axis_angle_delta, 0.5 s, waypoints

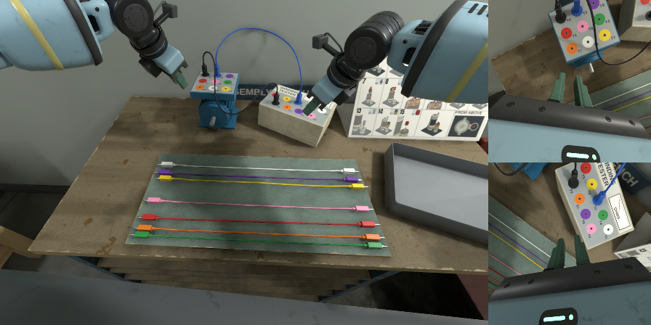R 643 -125 1017, 35 24 -91, 78 -61 14, 18. L 675 227 1055, 45 -11 -89, -54 -83 -17, 18. Base. Camera 170 7 1349, 63 6 -77, 9 -100 0

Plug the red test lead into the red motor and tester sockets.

right position: -10.5 -5.8 -2.8; rotation: -0.83 0.38 0.40 30.7
left position: -13.2 1.2 -4.5; rotation: 0.70 0.52 -0.49 33.4
base: 0.0 0.0 0.0
